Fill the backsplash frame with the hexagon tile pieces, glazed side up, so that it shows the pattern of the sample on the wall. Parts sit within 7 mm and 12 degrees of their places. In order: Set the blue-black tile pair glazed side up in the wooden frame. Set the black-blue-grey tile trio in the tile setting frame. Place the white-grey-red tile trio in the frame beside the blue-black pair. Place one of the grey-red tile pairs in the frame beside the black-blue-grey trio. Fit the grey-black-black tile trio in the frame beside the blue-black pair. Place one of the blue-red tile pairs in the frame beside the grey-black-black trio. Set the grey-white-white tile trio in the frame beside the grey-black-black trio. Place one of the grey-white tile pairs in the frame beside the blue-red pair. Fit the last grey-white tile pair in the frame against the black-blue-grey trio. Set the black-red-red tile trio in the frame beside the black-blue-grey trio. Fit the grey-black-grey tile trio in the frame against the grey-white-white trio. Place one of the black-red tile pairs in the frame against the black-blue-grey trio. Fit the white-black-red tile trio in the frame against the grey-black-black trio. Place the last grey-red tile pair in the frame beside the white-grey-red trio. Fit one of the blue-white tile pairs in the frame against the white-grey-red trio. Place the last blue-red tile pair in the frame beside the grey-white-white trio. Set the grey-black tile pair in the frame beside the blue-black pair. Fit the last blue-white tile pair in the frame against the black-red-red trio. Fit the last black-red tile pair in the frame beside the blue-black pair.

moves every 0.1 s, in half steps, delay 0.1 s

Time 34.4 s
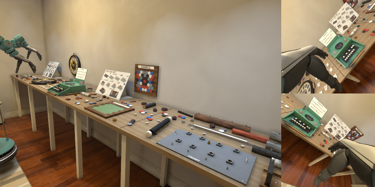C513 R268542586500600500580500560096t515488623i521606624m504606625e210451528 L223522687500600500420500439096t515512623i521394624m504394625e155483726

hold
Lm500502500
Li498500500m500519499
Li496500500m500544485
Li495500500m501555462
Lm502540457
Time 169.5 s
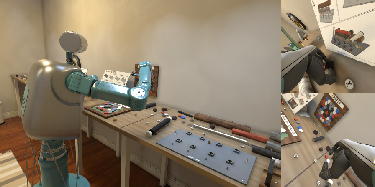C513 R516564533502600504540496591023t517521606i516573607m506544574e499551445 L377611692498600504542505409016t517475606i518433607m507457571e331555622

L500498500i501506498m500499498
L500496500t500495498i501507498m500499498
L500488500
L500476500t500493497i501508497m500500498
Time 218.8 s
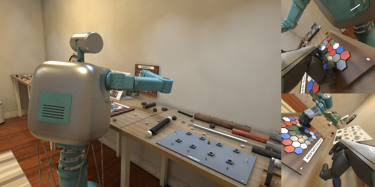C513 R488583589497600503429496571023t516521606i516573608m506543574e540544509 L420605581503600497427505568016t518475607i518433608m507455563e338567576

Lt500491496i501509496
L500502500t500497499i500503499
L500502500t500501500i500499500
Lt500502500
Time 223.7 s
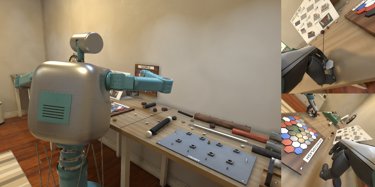C513 R488583589497600503429496571023t516521606i516573608m506543574e541544509 L366611601502600504461504408016t517475607i518433608m507457568e289557545

L500478500m500500497
L503452499500502500500
L506430496500508500500m500500497
L518428488500524500500
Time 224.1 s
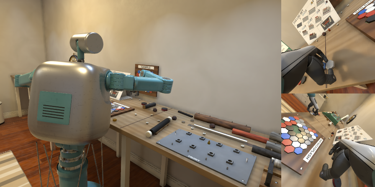C513 R488583589497600503429496571023t516521606i516573608m506543574e541544509 L366604601502600504459504409015t517475607i518433608m507456565e289555545

L533442477500544500500e498474506
L552466461500570500500m500499499
L568486450498590499500
L577498442498604499500
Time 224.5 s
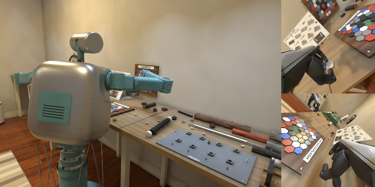C513 R488583589497600503429496571023t516521606i516573608m506543574e540544509 L375594594503600503427504431016t517475607i518433608m507456563e289550546

L581500442500610500500
L583500438500610500500
L584500437498610499500
L584500437498612499500
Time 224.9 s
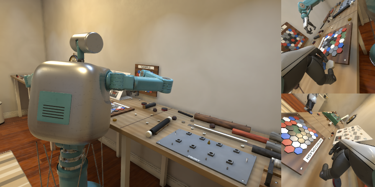C513 R488583589497600503429496571023t516521606i516573608m506543574e540544509 L392593582504600500400504504016t517475607i518433608m507456563e298556557

L582500436500612500500e624524578
L582500436500610500500e638514570
L581500438501610498500e651508558
L581500438501610498500
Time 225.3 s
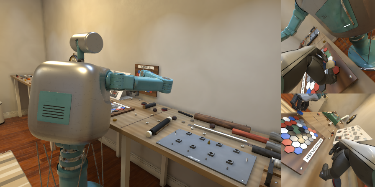C513 R488583589497600503429496571023t516521606i516573608m506543574e540544509 L409593568502600496435504576016t517475607i518433608m507456563e324562574

L579502437500608500500
L571508442500596500500e650476513
L558516452500580500500e619454504
L539534468500554500500e579470497
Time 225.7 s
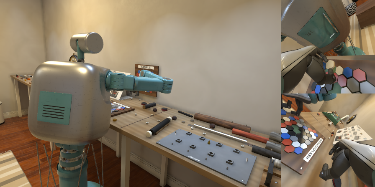C513 R488583589497600503429496571023t516521606i516573608m506543574e540544509 L425595555499600495504505600016t517475607i518433608m507456563e358560580

L522548483501530498500
L509542493501512498500
L503524497
L501510498
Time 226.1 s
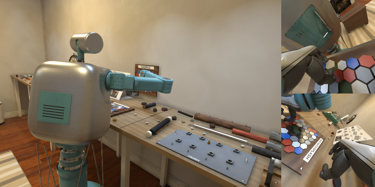C513 R488583589497600503429496571023t516521606i516573608m506543574e541544509 L429603552498600496524505597016t517475607i518433608m507456563e370558579

hold
hold
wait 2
L497504501500502500500
L497510501
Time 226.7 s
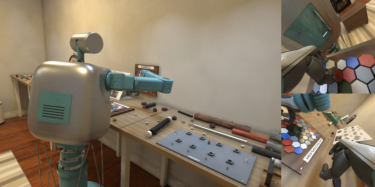C513 R488583589497600503429496571023t516521606i516573608m506543574e541544509 L429604552499600496524504597016t517475607i518433608m507456563e370559578

L500512500
L500510500
L500506500
Lt500492497i501509497
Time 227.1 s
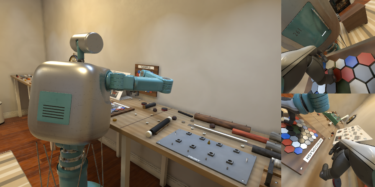C513 R488583589497600503429496571023t516521606i516573608m506543574e541544509 L429606552499600496525504597016t517475607i518433608m507456563e370560578

L500502500t500497499i500503499
Lt500501500i500499500
L500502500t500502500
Lt500503500i500498500
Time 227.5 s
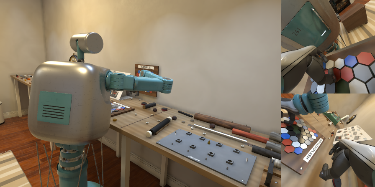C513 R488583589497600503429496571023t516521606i516573608m506543574e541544509 L429606552499600496525504597016t517475607i517432608m507456563e370561578

Lt499504500i499495500m500501504
Lm500501507
Lm500501507
L500492500m500500506
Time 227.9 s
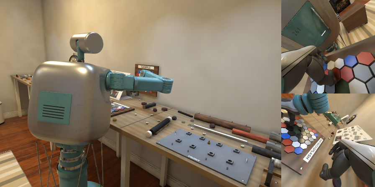C513 R488583589497600503429496571023t516521606i516573608m506543574e541544509 L429606552499600496525504597022t517479607i517428608m507457567e370561578

L498482499m500500504
L494458504500496500500m500500503
L484436513500490500500
L461434534500476500500e441464519
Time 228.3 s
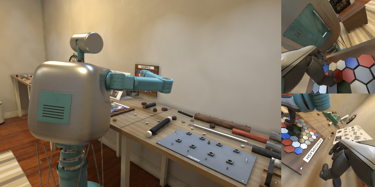C513 R488583589497600503429496571023t516521606i516573608m506543574e541544509 L428602552499600496524504597023t516480607i516427608m507457573e369559579

L437446555500460500500e405470518
L414466575498444499500e370484508
L396486588498434499500e350494494
L387498595499430502500e346494477
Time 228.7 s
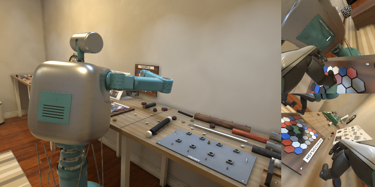C513 R488583589497600503429496571023t516521606i516573608m506543574e540544509 L416590563500600496496504600023t516480607i516427608m507457574e350553582

L383500598499428502500e358492462
L383500598500426500500e373490451
L383502598500426500500e388486446
L383502599500428500500
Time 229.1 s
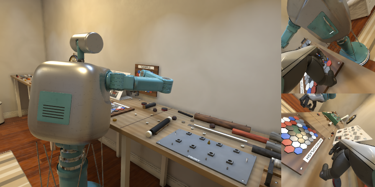C513 R488582589497600503429496571023t516521606i516573608m506543574e541544509 L392590584503600496446505584023t516480607i516427608m507457574e319552574

L383500599501428503500
L383500598501428503500
L382500595502428501500
L384500596500428500500e465486469
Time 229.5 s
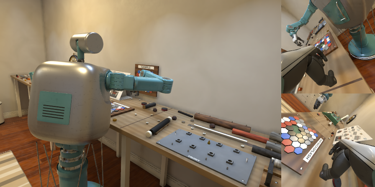C513 R488583589497600503429496571023t516521606i516573608m506543574e541544509 L367590605504600498410505544023t516480607i516427608m507457574e303549564

L386500597502428501500e476484480
L396510588501436503500e488494487
L410524574501444503500e495502496
L438542553502460501500e500508500
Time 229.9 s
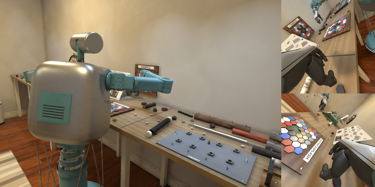C513 R488583589497600503429496571023t516521606i516573608m506543574e541544509 L340592626505600500401505489023t516480607i516427608m507457574e297547559

L464556531502476501500
L486550514
L498532506
L502514501
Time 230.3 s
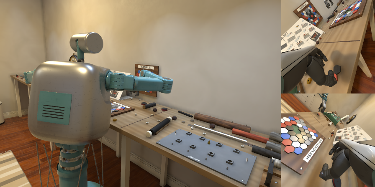C513 R488583589497600503429496571023t516521606i516573608m506543574e541544509 L332601632504600501404504473023t516480607i516427608m507457574e298549559

L503506499500500500500
hold
hold
hold
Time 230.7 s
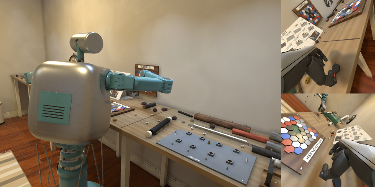C513 R488583589497600503429496571023t516521606i516573608m506543574e540544509 L333603632504600501404505473023t516480607i516427608m507457574e298550559

L501510498
L499522497
L498532499
L498534499
L500528500
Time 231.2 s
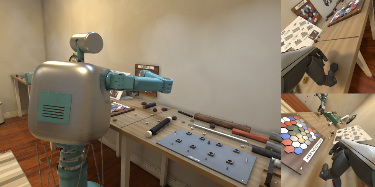C513 R488583589497600503429496571023t516521606i516573608m506543574e540544509 L333607632504600501404505473023t516480607i516427608m507457574e298552559

L500520500t501497500i501503500
L500512500t501495500i501505500
L500506500t501495500i501505500
Li500505500
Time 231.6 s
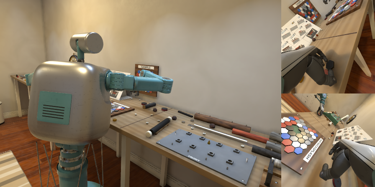C513 R488583589497600503429496571023t516521606i516573608m506543574e540544509 L333611632504600501404505473019t517477607i517430608m507457574e299554559

Lt500502500i500501500
Lt500499498i501504498m500500499
Lt500494497i501507496m500500497
Lt500490497i501509496
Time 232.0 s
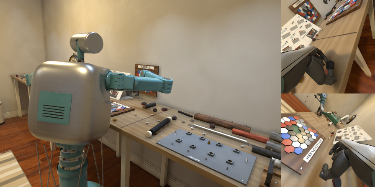C513 R488583589497600503429496571023t516521606i516573608m506543574e541544509 L333611632504600501404505473016t517476606i518433607m507457573e299554559

Lm500500497
Lt501489497i502511496m500500497
L500500500t501489496m500500497
L500496500m500500497
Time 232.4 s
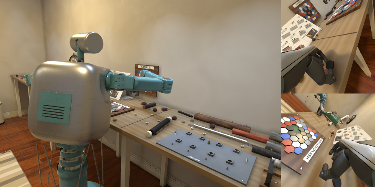C513 R488583589497600503429496571023t516521606i516573608m506543574e540544509 L332611632504600501404504473016t517475607i517433608m507457569e299554559

L500490500
L500478500m500500497
L503452499500502500500
L509428495500506500500
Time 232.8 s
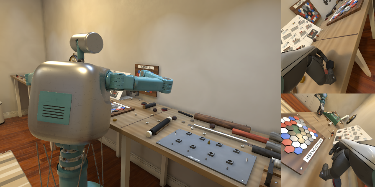C513 R488583589497600503429496571023t516521606i516573608m506543574e541544509 L333608632504600501404504474015t517475607i517433608m507457566e299553559

R500500500 L529420481500516500500m500499498
L554428468500530500500e500472506
L583452449500550500500
L607476433500564500500
